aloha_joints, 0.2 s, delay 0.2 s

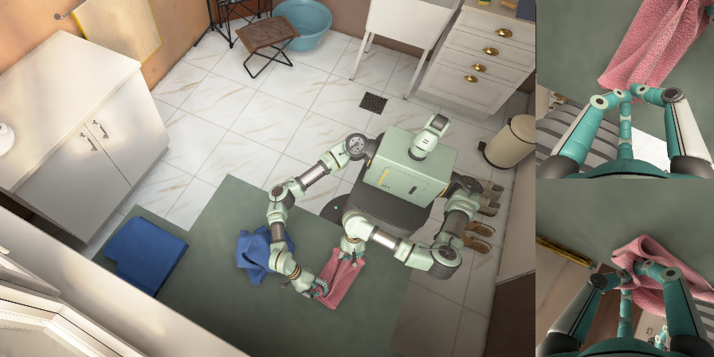R joints 67 34 -57 74 -100 90 4, 590 -105 848, 0 75 -66, -100 0 0, 14, tips 0 5 143, 15 11 144, -16 13 145. L joints 106 -2 -95 97 -119 117 21, 417 -56 904, 11 21 -97, 80 -60 -4, 11, tips 0 16 144, -5 3 142, -17 -8 143. Torso joints 244. Base. Camera 903 -171 2183, -44 -23 -87, -47 88 0
[1.844, -0.034, -1.666, 1.689, -2.081, 2.043, 0.365, 0.08, 0.000, 0.016, 0.144, -0.005, 0.003, 0.142, -0.017, -0.008, 0.143, 1.168, 0.597, -0.995, 1.290, -1.741, 1.577, 0.068, 0.10, 0.000, 0.005, 0.143, 0.015, 0.011, 0.144, -0.016, 0.013, 0.145, 0.244, 0.000, 0.000, 0.000]

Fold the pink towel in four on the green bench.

[1.845, -0.054, -1.670, 1.681, -2.083, 2.047, 0.373, 0.15, 0.000, -0.007, 0.131, -0.031, 0.017, 0.115, 0.012, 0.007, 0.123, 1.168, 0.596, -0.995, 1.289, -1.740, 1.577, 0.067, 0.15, 0.000, 0.027, 0.126, -0.015, -0.008, 0.122, 0.011, -0.006, 0.124, 0.244, 0.000, 0.000, 0.000]
